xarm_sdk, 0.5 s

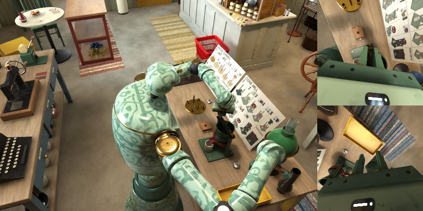R 386 -388 275, -1 0 -100, -64 -77 0, 34. L 450 40 245, 21 36 -91, 87 -49 1, 16. Base. Camera -99 -722 1174, 16 70 -69, 96 -26 -4
right.set_servo_cartesian([385.9, -388.3, 275.3, 179.9, 0.4, -39.5])
right.set_gripper_position(259)
left.set_servo_cartesian([449.9, 39.7, 244.7, 179.5, -24.4, 61.2])
left.set_gripper_position(123)
base.move(0.0, 0.0, 0.0)

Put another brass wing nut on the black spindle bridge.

right.set_servo_cartesian([385.9, -388.1, 275.3, 179.9, 0.4, -39.5])
left.set_servo_cartesian([449.7, 42.6, 233.0, 179.5, -23.8, 60.7])
left.set_gripper_position(0)
base.move(0.1, 0.0, 0.0)
